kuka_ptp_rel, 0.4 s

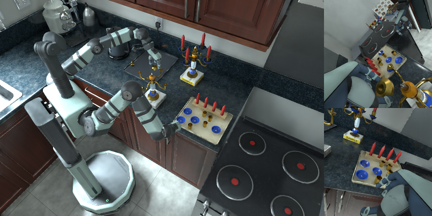R joints 147 18 -61 120 -64 -6 -19, 406 -398 137, 7 41 -91, 99 -17 0, 32, tips 13 9 104, 12 70 105, 5 37 62, -9 34 55. L joints 123 -9 20 34 -52 -62 -5, 567 -78 288, -8 -2 -100, -26 97 0, 22, tips 12 -15 104, 13 -63 105, 6 -38 53, -8 -36 47. Torso joints 767. Base. Camera -92 -903 1212, 40 47 -78, 75 -66 -1

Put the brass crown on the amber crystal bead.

R: PTP_REL {A1 0.04, A2 0.02, A3 -0.06, A4 0.04, A5 -0.03, A6 -0.02, A7 -0.06}
R: GRIP(31.9)
L: PTP_REL {A1 7.52, A2 -2.14, A3 -9.65, A4 12.90, A5 -5.88, A6 12.50, A7 2.08}
L: GRIP(6.9)
